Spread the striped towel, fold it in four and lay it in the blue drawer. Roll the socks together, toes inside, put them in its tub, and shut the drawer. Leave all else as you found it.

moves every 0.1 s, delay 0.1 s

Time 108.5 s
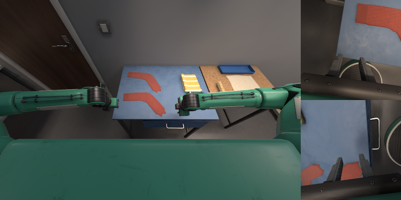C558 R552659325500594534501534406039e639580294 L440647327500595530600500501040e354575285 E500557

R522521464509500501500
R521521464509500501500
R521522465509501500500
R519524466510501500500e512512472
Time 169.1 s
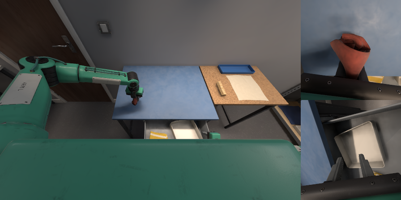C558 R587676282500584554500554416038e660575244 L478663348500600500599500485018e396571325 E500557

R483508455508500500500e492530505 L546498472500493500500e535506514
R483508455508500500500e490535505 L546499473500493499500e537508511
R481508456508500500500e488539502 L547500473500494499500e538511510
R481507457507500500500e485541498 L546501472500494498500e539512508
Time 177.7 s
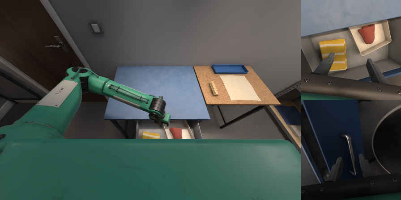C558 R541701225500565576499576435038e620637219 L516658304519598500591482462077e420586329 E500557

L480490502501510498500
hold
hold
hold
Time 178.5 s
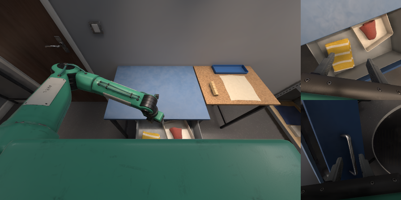C558 R541701225500565576499576435038e620637219 L509655305522598499585481451077e410581328 E500557

R500525529
R499523526500500500483e497505516
R499514516e498503512
R500505505500500500481
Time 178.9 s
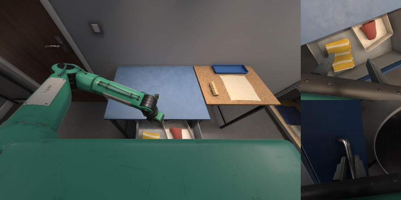C558 R541711237500564577500577436018e618639225 L509655305522598499585481451077e410581328 E500557

R500501499
R500501503 L496499500
R500501518 L480497504501496501500
R500501536 L461495509503492502497
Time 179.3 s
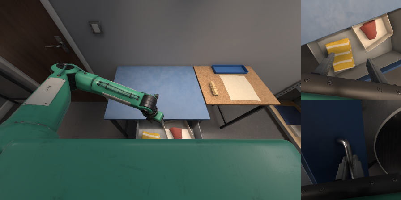C558 R541712239500565576501576435012e619639227 L506654306521598500586481453077e407580328 E500557

R500501549e507497526 L451493511503490503500
R500500549e506497527 L450493512503489503500
R500500548 L451493511503490504500
R500500546 L452493510503490504497e459485479
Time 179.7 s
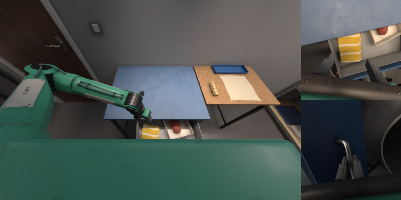C558 R541712259500565576501576435012e622637237 L485652311516598507593487466074e388575320 E500557

R500500546 L452492510503490504500e460484477
R500500547 L452492511503490503500e461485473
R500500547 L452493511503490503500e462487470
R500500548 L451493511503489504497e464486469
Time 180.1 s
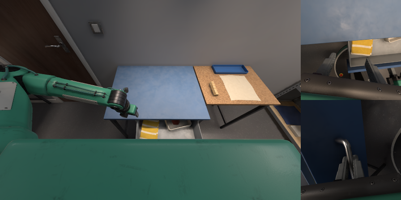C558 R541712278500565576500576435012e623635246 L465649316510599514598493480071e370569308 E500557

R500500546 L452493510502490504500
R500500546501500501500 L452492511503490503500
R500500545e498496522 L454493510503490503500
R499500543e497496523 L458494508502491503500
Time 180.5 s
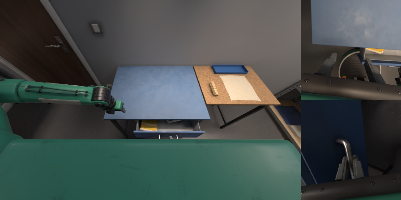C558 R542712297500565576500576435012e623634254 L444646320503598519600498494068e356564293 E500557

R499500535 L473496506501494503500
R499500525 L489498502
R499500519
R499500517
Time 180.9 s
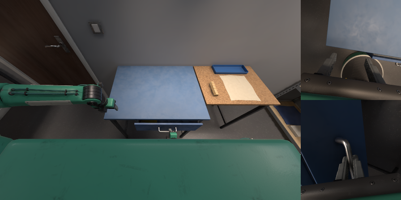C558 R542712309500565576500576435012e622633260 L437645322500598519600500500068e352563287 E500557

R499500517 L501499499501500500500
R499500517
R499500511
hold
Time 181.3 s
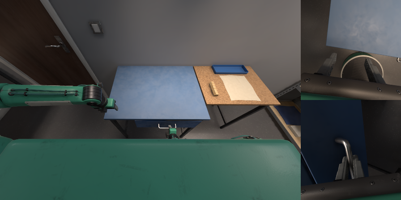C558 R542712315500565576500576435012e622632262 L437645322500598520600500500068e352563287 E500557

hold
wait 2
L501499500
hold
hold
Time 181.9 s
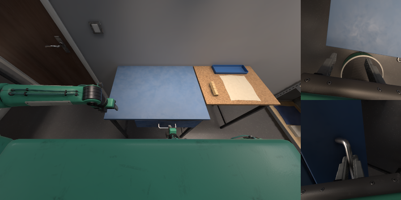C558 R542712315500565576500576435012e622632262 L437645322500598520600500500068e352563287 E500557

hold
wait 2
R499499500500501500515
R499498498500501500532
R500498494
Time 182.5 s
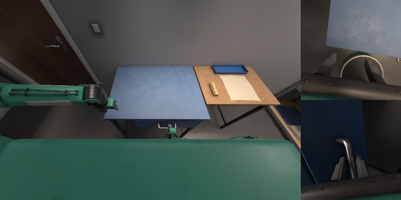C558 R541712314501565576500576435042e622633262 L437645322500598520600500500068e353563287 E500557

R500493492501500501512
R501483477e508496494
R501470464501500500511e512494489
R501465458e513494484
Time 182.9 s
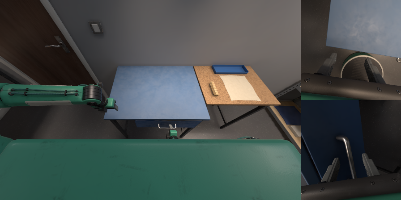C558 R541705306500565576500576435065e625631259 L437645322500598520600500500068e352563287 E500557

R501466460e511495484
R501478473
hold
hold
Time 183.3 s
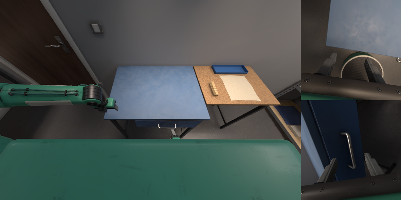C558 R541695295500564577500577436065e628630254 L437645322500598520600500500068e352563287 E500557

hold
hold
hold
hold
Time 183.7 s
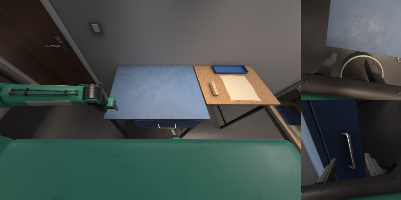C558 R541696295500564577500577436065e628630254 L437645322500598520600500500068e353563287 E500557

R501499499
hold
hold
hold
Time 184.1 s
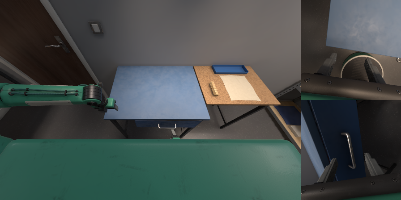C558 R542695295500564577500577436065e628629254 L437645322500598520600500500068e352563287 E500557

hold
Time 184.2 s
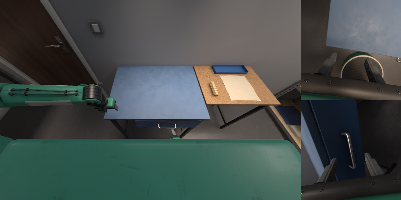C558 R542695295500564577500577436065e628629254 L437645322500598520600500500068e352563287 E500557

hold
hold
hold
hold
hold
R500500499
done
